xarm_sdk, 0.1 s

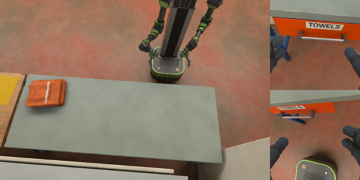R 517 -239 942, 46 37 -81, 19 -93 -32, 90, tips 0 -54 146, 12 53 147, -12 53 147. L 467 51 881, 82 -1 -57, -1 -100 0, 100, tips 0 59 146, 12 -58 147, -12 -58 147. Base. Camera 1562 -396 2599, -40 -2 -91, -8 100 2
right.set_servo_cartesian([516.9, -238.7, 942.5, -158.2, -29.8, 0.1])
right.set_gripper_position(604)
right.move_thumb(0.0, -54.0, 146.1)
right.move_index(11.5, 52.6, 146.8)
right.move_middle(-11.5, 52.7, 146.8)
left.set_servo_cartesian([467.5, 51.4, 881.1, 179.7, -55.4, -0.2])
left.set_gripper_position(671)
left.move_thumb(0.0, 58.7, 145.8)
left.move_index(11.5, -58.1, 146.5)
left.move_middle(-11.5, -57.7, 146.8)
base.move(0.0, 0.0, 0.0)

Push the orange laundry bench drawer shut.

finish()
